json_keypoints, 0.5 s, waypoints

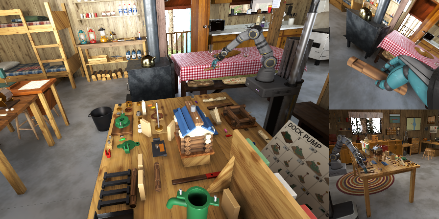R 386 -382 967, 28 0 -96, 1 -100 0, 22, tips 12 22 104, 18 56 105, 4 56 105. Base. Camera 1034 1401 1545, -6 -87 -49, -99 10 -6
{"arm": {"points": [352.4, -382.2, 1082.1, 386.3, -360.7, 967.1, 386.5, -402.4, 966.9], "thumb": [12.2, 21.6, 104.3], "index": [18.1, 55.9, 105.1], "middle": [3.9, 55.9, 104.9]}, "base": [0.0, 0.0, 0.000]}

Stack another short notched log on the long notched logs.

{"arm": {"points": [353.0, -381.4, 1082.5, 386.3, -367.4, 967.3, 386.1, -395.0, 967.2], "thumb": [13.8, 37.0, 100.2], "index": [17.1, 47.4, 102.6], "middle": [3.6, 51.1, 103.3]}, "base": [6.0, 127.9, 0.001]}
